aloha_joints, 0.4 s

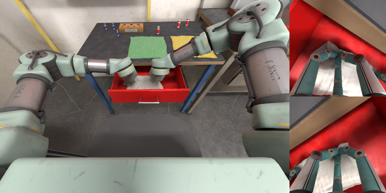R joints 107 14 -132 104 -140 63 60, 591 -82 702, 55 1 -83, -72 -50 -48, 0, tips 0 -7 144, 10 4 143, -5 2 144. L joints 86 26 -101 105 -158 88 33, 591 79 702, 56 0 -83, 72 -50 48, 1, tips 0 8 145, 11 -5 145, -5 -2 144. Torso joints 163. Base. Head 0 55. Camera 98 -17 1189, 57 1 -82, 0 -100 -1
[1.500, 0.460, -1.771, 1.838, -2.757, 1.544, 0.577, 0.01, 0.000, 0.008, 0.145, 0.011, -0.005, 0.145, -0.005, -0.002, 0.144, 1.864, 0.237, -2.299, 1.812, -2.448, 1.093, 1.055, 0.00, 0.000, -0.007, 0.144, 0.010, 0.004, 0.143, -0.005, 0.002, 0.144, 0.163, 0.000, 0.000, 0.000, -0.002, 0.961]

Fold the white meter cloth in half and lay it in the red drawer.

[1.520, 0.467, -1.772, 1.866, -2.732, 1.563, 0.574, 0.00, 0.000, -0.003, 0.138, -0.005, 0.003, 0.135, 0.008, 0.005, 0.135, 1.886, 0.238, -2.295, 1.836, -2.417, 1.105, 1.041, 0.00, 0.000, 0.003, 0.138, -0.003, -0.002, 0.137, 0.010, -0.006, 0.134, 0.163, 0.000, 0.000, 0.000, -0.001, 0.961]
